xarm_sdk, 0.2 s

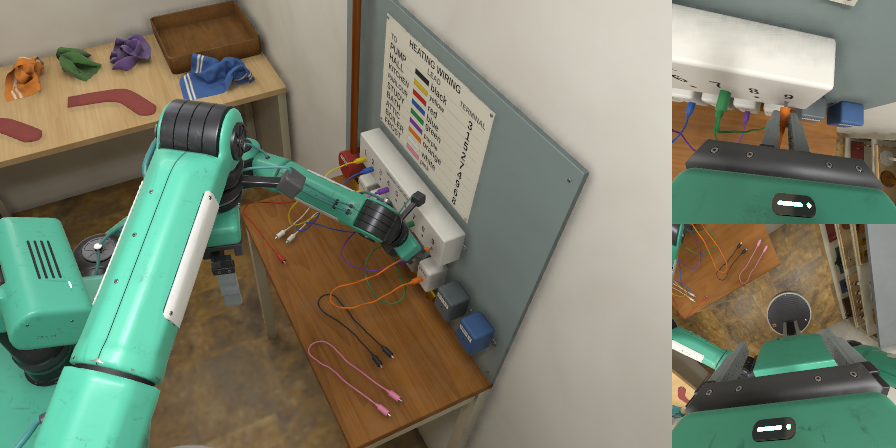R 348 5 1533, 0 0 -100, 0 -100 0, 110. L 739 318 1097, 59 16 -79, 26 -96 0, 13. Base. Camera 417 -467 2110, 10 66 -74, 99 -16 -1
right.set_servo_cartesian([347.8, 5.2, 1532.8, 179.9, 0.1, 0.0])
right.set_gripper_position(850)
left.set_servo_cartesian([738.8, 317.8, 1097.0, -179.8, -38.0, 15.2])
left.set_gripper_position(101)
base.move(0.0, 0.0, 0.0)

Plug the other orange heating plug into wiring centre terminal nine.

right.set_servo_cartesian([347.6, 5.2, 1533.3, 180.0, 0.1, 0.0])
left.set_servo_cartesian([747.5, 320.8, 1097.5, -179.9, -38.0, 15.3])
left.set_gripper_position(0)
base.move(-0.1, 0.0, 0.0)
